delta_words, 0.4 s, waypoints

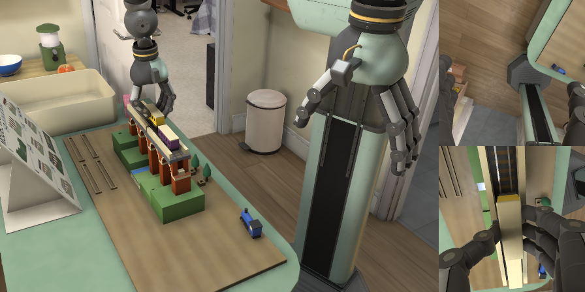R -157 509 988, 6 100 4, 87 -7 49, 17, tips 0 -18 144, 23 17 146, 0 17 147, -23 17 147. L 182 285 491, 0 100 0, -76 0 65, 126, tips 0 76 145, 23 -74 147, 0 -74 147, -23 -74 147. Base. Camera 729, 1 53 85, 100 -2 0

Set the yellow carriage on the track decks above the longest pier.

R left 1 down 9 near 1 tipaway 0 close 14t500520491i500489496m500489496r500489496 L away 1 tipaway 0 B500500500
